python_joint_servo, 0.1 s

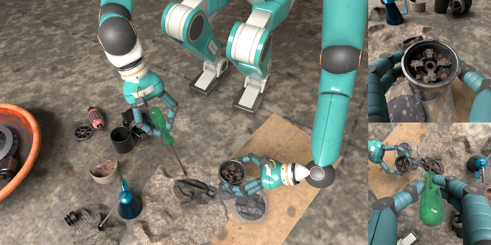R joints 72 17 -26 105 36 -100 101, 515 40 316, 4 37 -93, 70 -67 -24, 13, tips 0 -15 145, 12 12 146, -12 17 146. L joints 39 20 17 61 87 -76 -31, 422 207 92, 23 -86 -46, -97 -25 -1, 73, tips 0 47 145, 12 -44 147, -12 -43 146. Torso joints 18. Camera 828 325 846, -51 -36 -78, -54 84 -4
right.servo_j([1.256, 0.303, -0.457, 1.835, 0.622, -1.751, 1.755])
right.gripper.move(0.013)
right.move_thumb(0.000, -0.015, 0.145)
right.move_index(0.012, 0.012, 0.146)
right.move_middle(-0.012, 0.017, 0.146)
left.servo_j([0.673, 0.355, 0.294, 1.066, 1.510, -1.320, -0.533])
left.gripper.move(0.073)
left.move_thumb(0.000, 0.047, 0.145)
left.move_index(0.012, -0.044, 0.147)
left.move_middle(-0.012, -0.043, 0.146)
torso.move(0.018)

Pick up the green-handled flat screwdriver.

right.servo_j([1.390, 0.297, -0.565, 1.754, 0.637, -1.845, 1.708])
right.gripper.move(0.000)
right.move_thumb(0.000, 0.011, 0.132)
right.move_index(0.012, -0.008, 0.136)
right.move_middle(-0.012, -0.012, 0.131)
left.servo_j([0.676, 0.239, 0.303, 1.137, 1.465, -1.143, -0.431])
left.gripper.move(0.058)
left.move_thumb(0.000, 0.012, 0.139)
left.move_index(0.012, -0.013, 0.141)
left.move_middle(-0.012, -0.016, 0.141)
